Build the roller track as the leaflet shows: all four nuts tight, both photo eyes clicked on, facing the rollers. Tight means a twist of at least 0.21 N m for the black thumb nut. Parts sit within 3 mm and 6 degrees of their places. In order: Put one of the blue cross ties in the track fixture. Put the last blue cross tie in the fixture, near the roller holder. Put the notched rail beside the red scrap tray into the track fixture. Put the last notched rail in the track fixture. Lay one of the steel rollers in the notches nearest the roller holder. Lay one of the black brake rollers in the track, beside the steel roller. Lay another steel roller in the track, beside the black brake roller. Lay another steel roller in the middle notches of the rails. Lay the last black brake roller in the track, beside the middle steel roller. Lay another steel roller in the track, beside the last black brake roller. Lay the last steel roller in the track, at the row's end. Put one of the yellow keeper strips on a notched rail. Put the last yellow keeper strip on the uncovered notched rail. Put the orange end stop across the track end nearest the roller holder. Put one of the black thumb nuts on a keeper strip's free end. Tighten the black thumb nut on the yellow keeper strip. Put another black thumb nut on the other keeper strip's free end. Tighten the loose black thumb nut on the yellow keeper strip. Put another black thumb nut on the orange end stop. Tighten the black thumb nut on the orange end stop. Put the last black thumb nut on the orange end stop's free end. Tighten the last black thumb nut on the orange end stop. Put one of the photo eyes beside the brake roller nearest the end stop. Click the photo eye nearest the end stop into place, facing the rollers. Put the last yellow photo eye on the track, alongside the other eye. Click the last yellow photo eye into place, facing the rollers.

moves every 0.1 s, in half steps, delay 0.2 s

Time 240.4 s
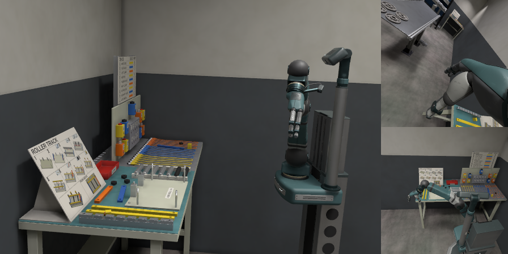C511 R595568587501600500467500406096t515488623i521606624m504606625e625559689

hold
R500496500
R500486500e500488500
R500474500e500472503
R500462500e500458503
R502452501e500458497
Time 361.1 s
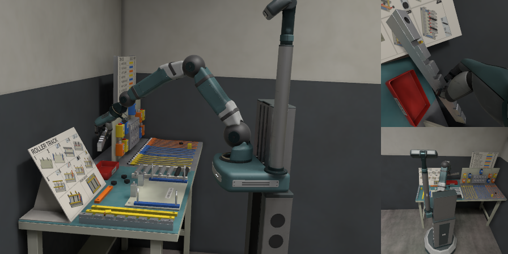C511 R401610713494591540401499486005t516533624i516560625m507545563e506518673

R578512457
R566504468498498499500
R539498483
R515496494
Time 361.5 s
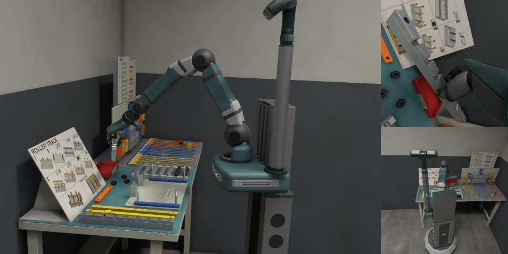C511 R418615702492592540402499483005t516533624i516560625m507545563e516512668

hold
hold
hold
R503496500500500500500
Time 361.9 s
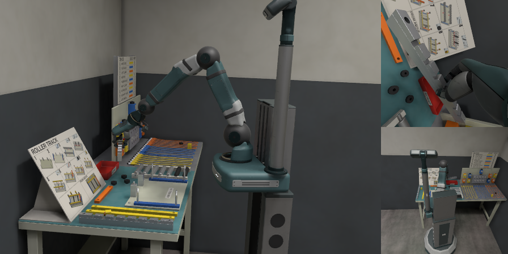C511 R423615700493592539402500482005t516533624i516560625m507545563e519510667

hold
B500500498
R500496500 B500500492
B500500482
B500500471
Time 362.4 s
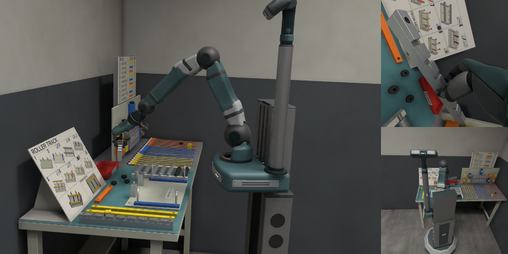C511 R423615700493592539402500482005t516533624i516560625m507545563e520510667

R502496501 B500500462
R502496501 B500500454
B500500446
R502498501 B500500438
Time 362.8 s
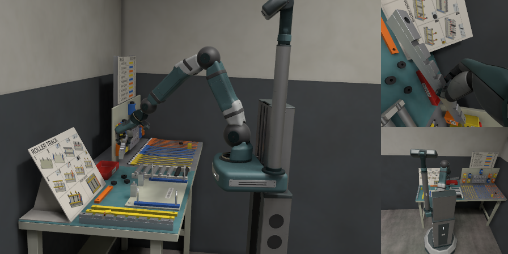C511 R426615710496592540401500489005t516533624i516560625m507545563e520510670

B500500430
R502496501 B500500425
R502496501 B500500421
B500500417
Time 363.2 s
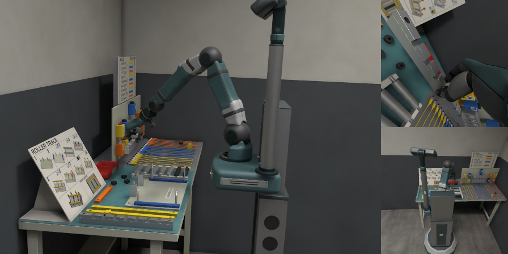C511 R437615734503592540400500506005t516533624i516560625m507545563e523510678

Rt499518494 B500500414
R502496501500500500500 B500500413
B500500413
B500500414
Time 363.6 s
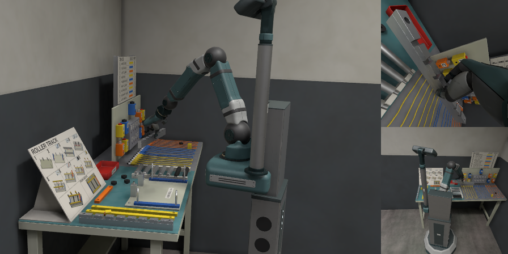C511 R458615762512592538404500529005t516533624i516560625m507545563e529510688

B500500415
R501496498 B500500419
B500500423
B500500429
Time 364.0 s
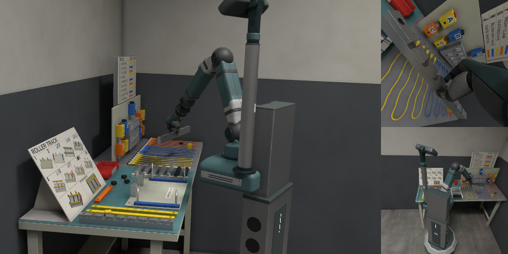C511 R487615786521592534414500552005t514533624i516560625m507545563e538510697

Rt502518494 B500500435
R498496499 B500500442
B500500450
B500500459
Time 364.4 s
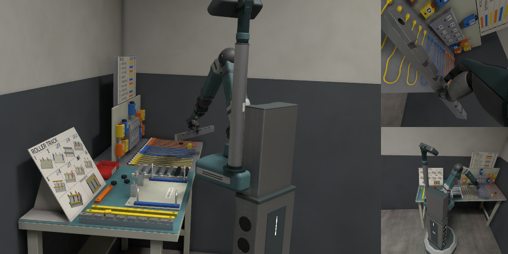C511 R515615799527592529427500568005t514533624i516560625m507545563e546510702

B500500468
B500500477
R498496499 B500500487
R497496498 B498500496
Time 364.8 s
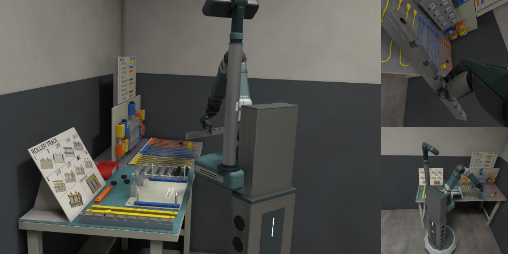C511 R533615805531592526436500577005t515533624i516560625m507545563e552510704

B492500500
B483500501
B472500500
B462500499
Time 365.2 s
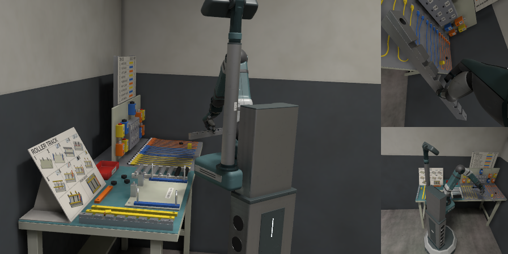C511 R536615805531592525438500578005t515533624i516560625m507545563e554510704

B454500499
B446500499
R501496498 B439500499
B434500499
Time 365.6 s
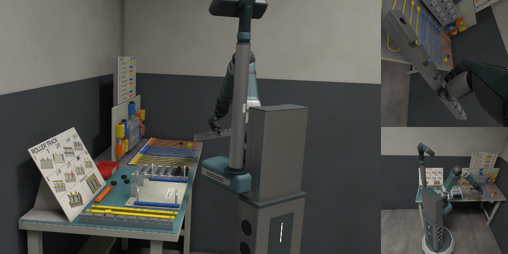C511 R545615793531592525438500578005t515533624i516560625m507545563e562510692

B430500498
B427500498
B427500498
B428500499
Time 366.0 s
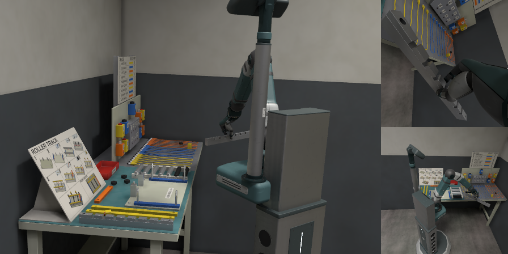C511 R560615772531592525438500578005t515533624i516560625m507545563e577510671

B429500498
B432500498
Rt503518494i503483494 B437500498
B443500499
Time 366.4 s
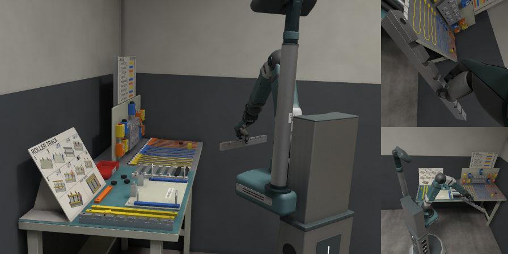C511 R577615747531592525438500579005t515533624i516560625m507545563e593510646

B451500499
B460500499
B468500500
B478500500
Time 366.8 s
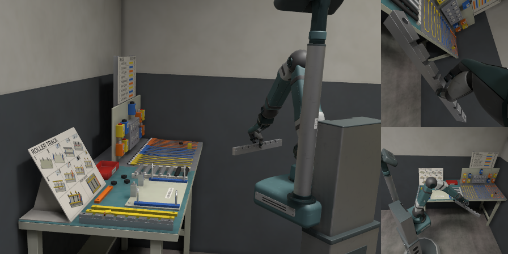C511 R591615727531592525439500579005t516533624i516560626m507545563e607510627

B488500500
B497500502
B500500508
B501500517
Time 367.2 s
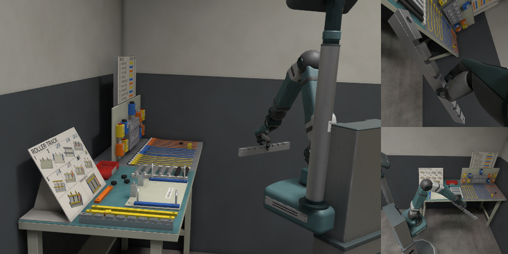C511 R597615719531592525439500579005t516533624i516560626m507545563e612510618

B500500526
R500496497 B500500534
B500500541
R498496499 B500500548
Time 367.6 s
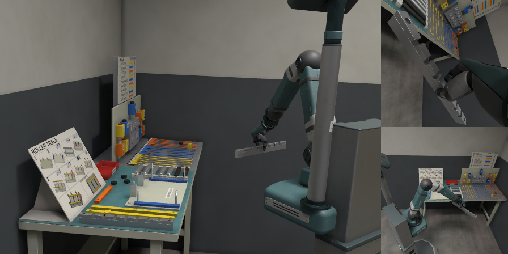C511 R591615718531592526436500576005t516533624i516560626m507545563e610510618

R498496499 B500500555
R497496498 B500500562
B500500567
Rt500518493i503482493 B500500573
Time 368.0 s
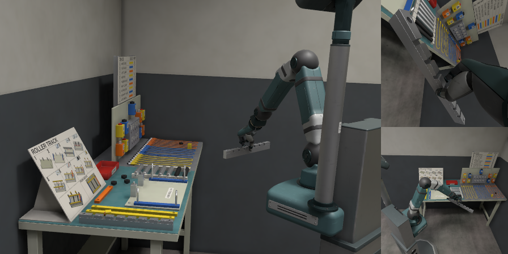C511 R572615712527592530426500567005t516533624i516560626m507545563e604510615

B500500577
B500500582
R498496499500498500500 B500500585
B500500587
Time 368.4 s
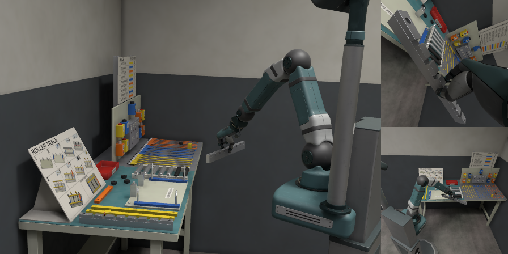C511 R544615698520592534414500551004t516533624i516560626m507545563e596510610

B500500588
B500500589
B500500589
B500500589
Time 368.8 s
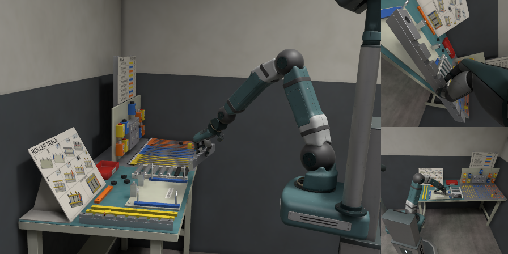C511 R516615674511592538404500528004t516533624i516560626m507545563e587510601

B500500587
B500500585
B500500581
B500500577
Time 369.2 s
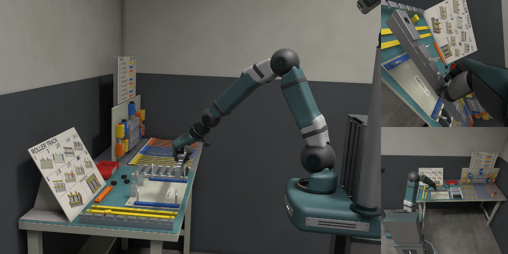C511 R494615643502592540400500503004t516533624i516560626m507545563e581510590

B500500571
B500500566
B500500560
R502496501 B500500553
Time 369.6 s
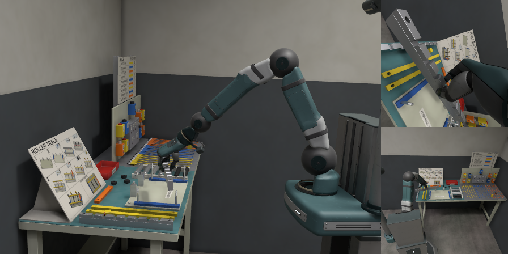C511 R481615612493592539402500481004t516533624i516560626m507545563e578510580

B500500547
B500500539
R502496501500500500500 B500500531
B500500522
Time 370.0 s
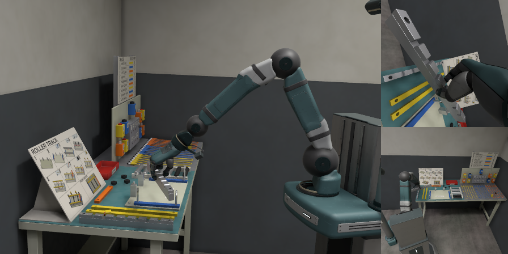C511 R476615589487592538406500466004t516533624i516560626m507545563e577510572

B500499514
R502498501 B500499507
hold
hold
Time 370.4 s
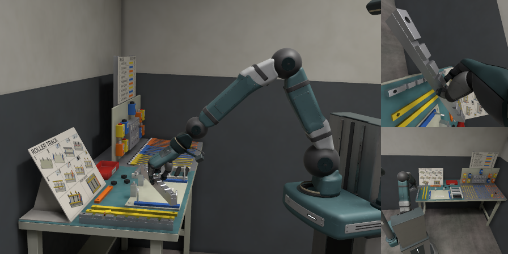C511 R476615579484592537408500460004t516533624i516560626m507545563e577510569

R500496500
hold
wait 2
R498498519500504500500 B500500500
R492498542500508500500
